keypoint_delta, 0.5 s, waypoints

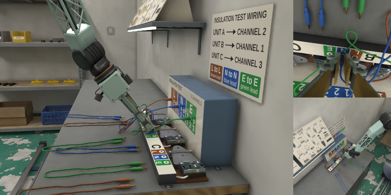R 7 337 928, 61 79 9, -15 0 99, 10. Base. Camera 404, 0 24 97, 100 -1 0

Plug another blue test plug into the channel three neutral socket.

R495494499502500485498500516 B500500500
